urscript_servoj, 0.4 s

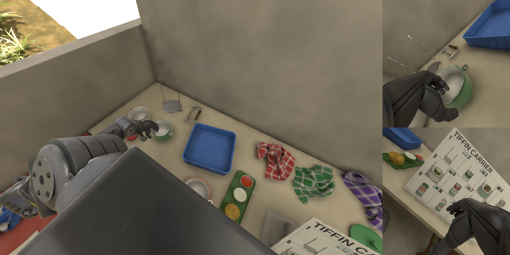R joints 27 117 -133 133 -87 -47 150, 58 -400 917, 0 0 -100, 100 0 0, 81, tips 13 -10 103, 18 89 104, 3 90 105, -11 90 102, -24 88 86. L joints -47 38 29 120 44 -47 5, 301 434 872, 0 0 -100, -100 -8 -1, 40, tips 13 -13 105, 18 -66 106, 3 -65 105, -10 -66 102, -23 -68 92. Torso joints 816. Base. Head 35 55. Camera 109 41 1476, 47 33 -82, 57 -82 0
servoj([0.4754, 2.0359, -2.3240, 2.3187, -1.5230, -0.8133, 2.6101]) # right
rq_move(0) # right
set_thumb([0.013, -0.010, 0.103]) # right
set_index([0.018, 0.089, 0.104]) # right
set_middle([0.003, 0.090, 0.105]) # right
set_ring([-0.011, 0.090, 0.102]) # right
set_little([-0.024, 0.088, 0.086]) # right
servoj([-0.8267, 0.6620, 0.5115, 2.0995, 0.7634, -0.8129, 0.0810]) # left
rq_move(129) # left
set_thumb([0.013, -0.013, 0.105]) # left
set_index([0.018, -0.066, 0.106]) # left
set_middle([0.003, -0.065, 0.105]) # left
set_ring([-0.010, -0.066, 0.102]) # left
set_little([-0.023, -0.068, 0.092]) # left
set_torso([0.816])
set_base([0.000, 0.000, 0.0000])
set_head([0.6103, 0.9601])

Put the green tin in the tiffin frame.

servoj([-0.8173, 0.6561, 0.4922, 2.0797, 0.7546, -0.7960, 0.0735]) # left
rq_move(128) # left
set_middle([0.003, -0.066, 0.105]) # left
